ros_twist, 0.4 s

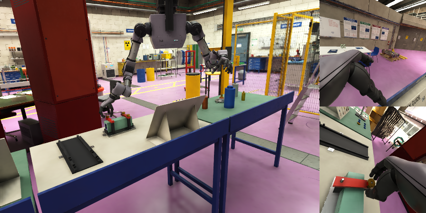R 304 -519 127, -1 1 -100, 8 -100 -1, 34, tips 15 22 124, 23 71 125, 5 71 125, -11 40 64, -27 38 57. L 459 262 427, 40 -63 -66, -92 -32 -24, 96, tips 15 12 123, 26 -105 124, 5 -106 125, -16 -106 122, -40 -102 103. Base. Camera 1669 -280 569, -95 11 -28, 12 99 -4

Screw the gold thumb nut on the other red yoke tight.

right_twist: {linear: {x: 0.000, y: 0.003, z: 0.001}, angular: {x: 0.00, y: 0.00, z: 1.99}}
right_gripper: {position: 0.033}
right_thumb: {thumb_x: 0.000, thumb_y: 0.000, thumb_z: 0.000}
right_index: {index_x: 0.000, index_y: 0.000, index_z: 0.000}
right_middle: {middle_x: 0.000, middle_y: 0.000, middle_z: 0.000}
right_ring: {ring_x: 0.000, ring_y: 0.000, ring_z: 0.000}
right_little: {little_x: 0.000, little_y: -0.001, little_z: 0.005}
left_twist: {linear: {x: 0.000, y: 0.000, z: 0.000}, angular: {x: 0.00, y: 0.00, z: 0.00}}
left_gripper: {position: 0.096}
left_thumb: {thumb_x: 0.000, thumb_y: 0.000, thumb_z: 0.000}
left_index: {index_x: 0.000, index_y: 0.000, index_z: 0.000}
left_middle: {middle_x: 0.000, middle_y: 0.000, middle_z: 0.000}
left_ring: {ring_x: 0.000, ring_y: 0.000, ring_z: 0.000}
left_little: {little_x: 0.000, little_y: 0.000, little_z: 0.000}
cmd_vel: {linear: {x: 0.000, y: 0.000}, angular: {z: 0.000}}
